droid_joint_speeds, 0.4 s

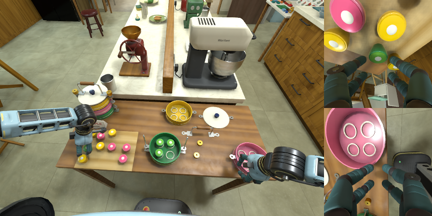R joints -22 97 -25 137 -134 51 67, 292 -322 84, 17 -1 -98, -98 6 -17, 15, tips 19 -16 131, 19 16 131, -19 16 131, -19 -16 131. L joints 76 64 -115 104 -113 81 -101, 347 391 56, -22 37 -90, -86 -51 0, 44, tips 19 30 131, 19 -30 131, -19 -30 131, -19 30 131. Torso joints 810. Base. Head 4 53. Camera 127 5 683, 60 4 -80, 6 -100 0

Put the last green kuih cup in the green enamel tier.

[0.00, 0.00, 0.00, 0.00, 0.00, 0.00, 0.00, 0.86, 0.000, 0.000, 0.000, 0.000, 0.000, 0.000, 0.000, 0.000, 0.000, 0.000, 0.000, 0.000, -0.02, -0.01, 0.00, -0.02, 0.00, -0.02, 0.00, 0.63, 0.000, -0.007, 0.000, 0.000, 0.007, 0.000, 0.000, 0.008, 0.000, 0.000, -0.007, 0.000, 0.000, 0.000, 0.000, 0.000, 0.00, 0.00]
